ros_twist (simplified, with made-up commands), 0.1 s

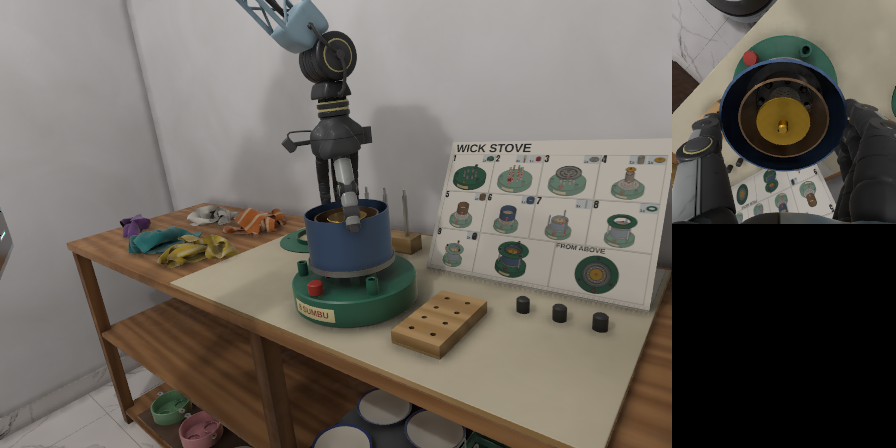R 720 31 203, 0 -2 -100, 42 91 -2, 152, tips 0 -95 175, 30 84 178, 0 89 177, -30 85 178. Camera 294 -673 419, 47 83 -28, 85 -52 -12

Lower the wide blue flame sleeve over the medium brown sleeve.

twist: {linear: {x: 0.000, y: 0.000, z: 0.000}, angular: {x: 0.00, y: 0.00, z: 0.00}}
gripper: {position: 0.146}
thumb: {thumb_x: 0.000, thumb_y: 0.000, thumb_z: 0.000}
index: {index_x: 0.000, index_y: 0.000, index_z: 0.000}
middle: {middle_x: 0.000, middle_y: 0.000, middle_z: 0.000}
ring: {ring_x: 0.000, ring_y: 0.000, ring_z: 0.000}
